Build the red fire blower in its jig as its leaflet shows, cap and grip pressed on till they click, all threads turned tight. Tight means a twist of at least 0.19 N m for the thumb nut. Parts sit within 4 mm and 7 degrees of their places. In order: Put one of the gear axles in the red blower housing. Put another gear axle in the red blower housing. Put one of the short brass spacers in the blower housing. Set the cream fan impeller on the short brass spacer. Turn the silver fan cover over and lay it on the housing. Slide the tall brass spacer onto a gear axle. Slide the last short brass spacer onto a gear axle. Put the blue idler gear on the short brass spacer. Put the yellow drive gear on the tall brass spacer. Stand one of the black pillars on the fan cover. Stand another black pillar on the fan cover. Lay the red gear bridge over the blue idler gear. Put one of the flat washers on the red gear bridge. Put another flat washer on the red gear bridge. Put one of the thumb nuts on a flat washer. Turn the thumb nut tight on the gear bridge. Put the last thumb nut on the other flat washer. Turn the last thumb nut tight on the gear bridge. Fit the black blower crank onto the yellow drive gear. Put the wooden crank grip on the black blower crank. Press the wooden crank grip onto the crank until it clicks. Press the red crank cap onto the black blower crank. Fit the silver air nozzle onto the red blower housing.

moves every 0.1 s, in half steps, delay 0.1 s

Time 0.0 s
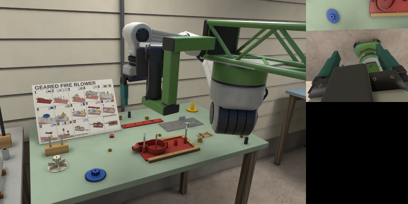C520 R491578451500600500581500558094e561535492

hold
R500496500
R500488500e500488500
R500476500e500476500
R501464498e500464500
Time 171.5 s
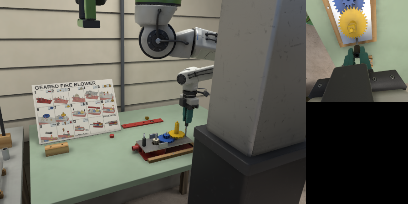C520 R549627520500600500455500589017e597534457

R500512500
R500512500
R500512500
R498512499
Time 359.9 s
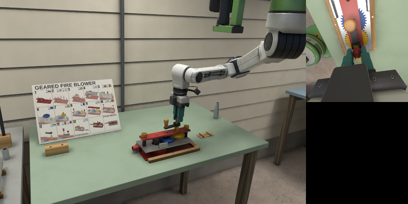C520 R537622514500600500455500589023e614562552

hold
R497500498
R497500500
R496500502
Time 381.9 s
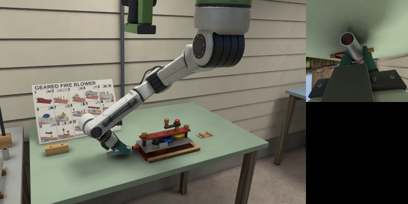C520 R478653492563570532455500589031e512566489

R509498504
hold
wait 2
R503500500
R504500501
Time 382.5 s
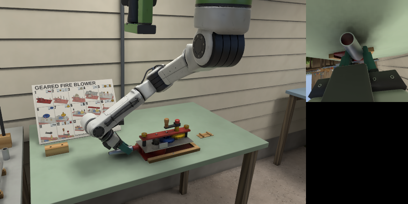C520 R479653493563570532455500589031e513565490

R506500502
R508498503
R508498503
R506498505
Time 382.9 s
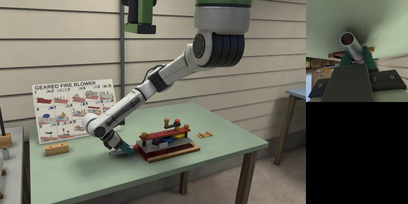C520 R480653493563571532455500589031e514565490

R511500506
R514500508
R500500500
hold
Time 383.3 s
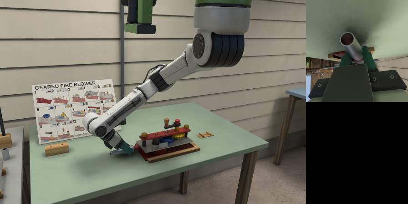C520 R481653493562571532454500589031e514565491

hold
hold
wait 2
R499500502
R500502500
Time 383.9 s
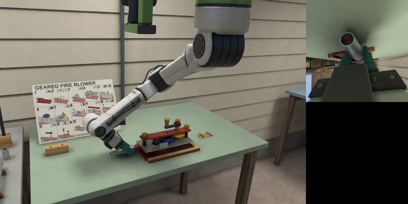C520 R481653493563570532455500589031e514565490

hold
R501498498
R501496498
R501496498
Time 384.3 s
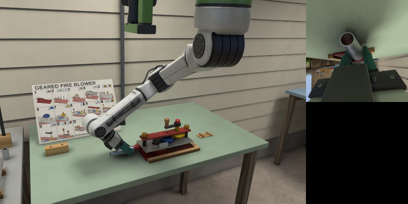C520 R481653493563570532455500589031e514565490

R500496500
R499496502
hold
R500498503
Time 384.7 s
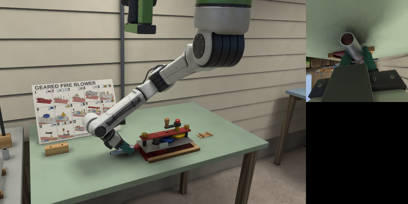C520 R481653493563570532455500589031e514565490

R500500503
R500502503
hold
R500502500
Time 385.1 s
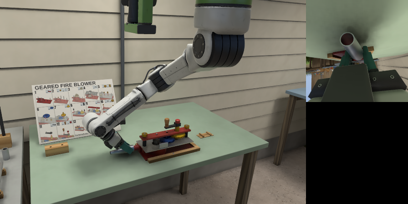C520 R481653494563570532455500589031e514565490

R501502498
hold
R503498500
R504496501
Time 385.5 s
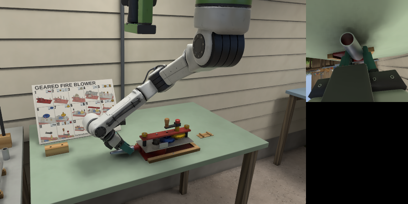C520 R481653494563570532455500589031e514565490

hold
hold
R501500498
R499502494
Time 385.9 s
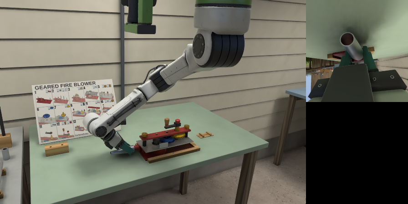C520 R481653494563571532455500589031e515565491

R498504496
R498504499
R498500503
R496498505
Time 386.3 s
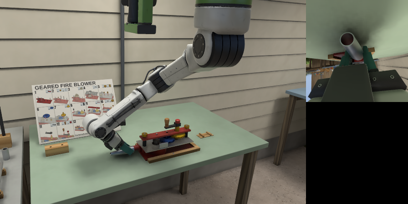C520 R481654493563570532455500589031e514566490

R498496503
R499494502
R500492500
R501494498
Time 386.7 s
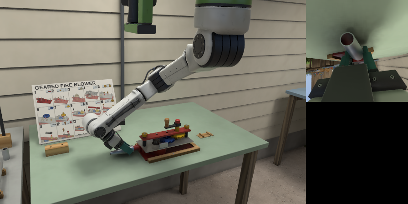C520 R480653494563570532455500589031e514565490

R502496497
R504498495
R504500495
R502502497
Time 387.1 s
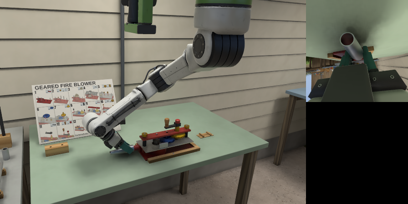C520 R481652493563571532455500589031e514565490

R501504498
R500504500
R502502504
R504498505
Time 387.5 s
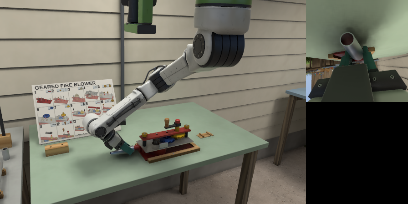C520 R481653493563571532455500589031e514565490

hold
R504498505
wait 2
R502498501
R500498497
R500496497
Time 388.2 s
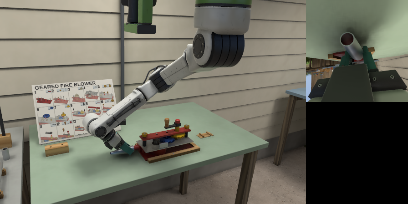C520 R481653493563571532455500589031e515565490

R500496500
R499498502
R499500502
R499500502
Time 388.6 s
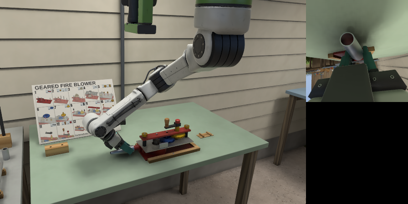C520 R481653493563570532455500589031e514565490

R499500502
R500502500
hold
R501502498
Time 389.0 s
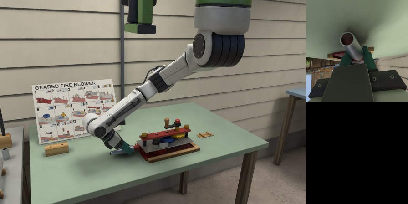C520 R481653493563570532455500589031e514566490

R501500498
hold
R502498497
R501496498
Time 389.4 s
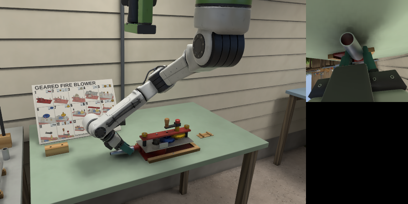C520 R481653493563570532455500589031e514566490

hold
R503498502
R505500504
hold
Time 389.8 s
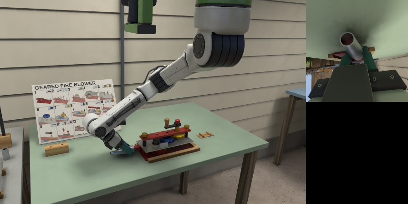C520 R481653493563571532455500589031e515565490

hold
R502496501
R500494497
hold
R501500496
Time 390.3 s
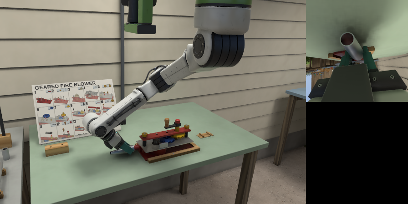C520 R481652493563571532455500589031e515565491

R501504496
R502504497
R500504500
R498504503
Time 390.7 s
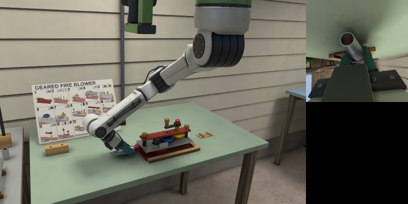C520 R481653493563570532455500589031e515566490

R496502505
R498500506e496492502
R499496504
R499494504
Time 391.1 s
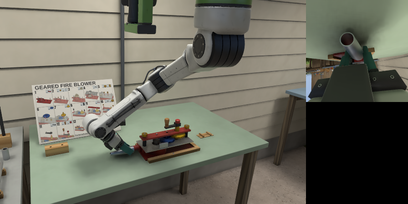C520 R481654494563570532455500589031e514565490

R500492500
R501492498
R502494497
R502498497
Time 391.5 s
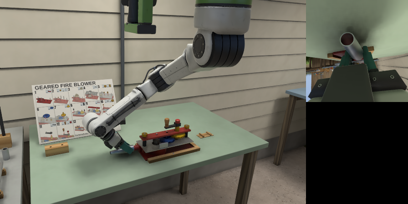C520 R481652493563571532455500589031e514564491

R504502498
R506504499
R506504502
hold
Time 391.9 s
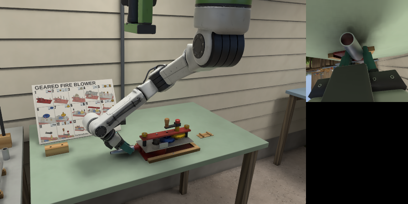C520 R481653493563571532455500589031e514565491

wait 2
R498502499
R494502498
R491500498
R494498501
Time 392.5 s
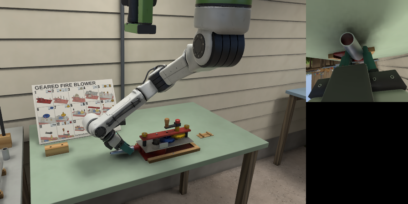C520 R480653493563570532455500589031e513565490

R497500500
hold
hold
R500498500
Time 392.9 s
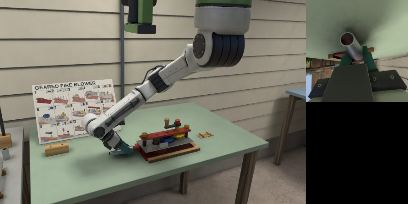C520 R480653493563570532455500589031e513565490

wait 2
R500498500
R502496501
R503496502
R505498504
R506500502
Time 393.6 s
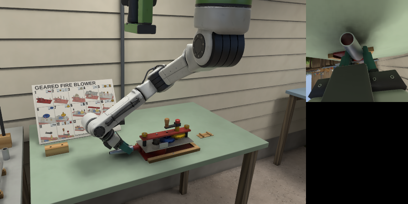C520 R480653494563570532455500589031e514565490

R506500502
R508500503
R509500504
R511498506
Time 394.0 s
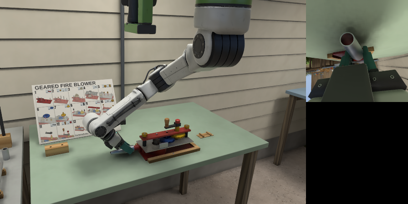C520 R481653494563571532455500589031e515565491

R511496506
R511498506
R512498504
R512498504
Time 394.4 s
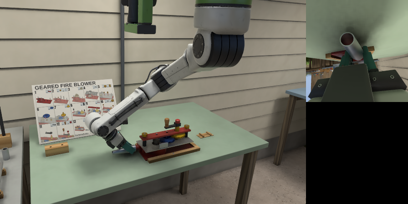C520 R483653495563571532455500589031e517565492

R512496504
R509496504
R500498500500500500500
hold
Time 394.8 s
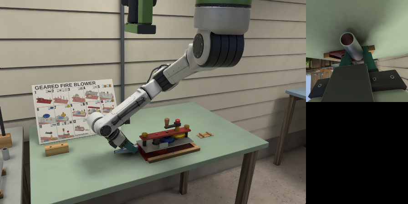C520 R485653496563571532455500589031e519564492

hold
hold
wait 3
R503498500
R506498502
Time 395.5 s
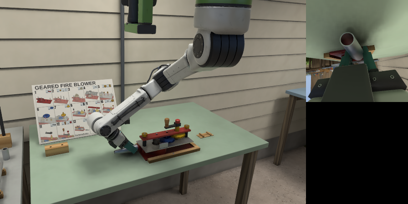C520 R485653496563571532455500589031e519564492

R509498504
R508498503
R506498502
R506498502
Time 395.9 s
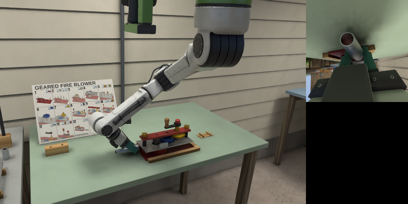C520 R486653497563571532455500589031e520564493

R506498502
hold
hold
R500498500500500500500
hold
hold
hold
R500498500
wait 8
R500500500500500500511
hold
hold
hold
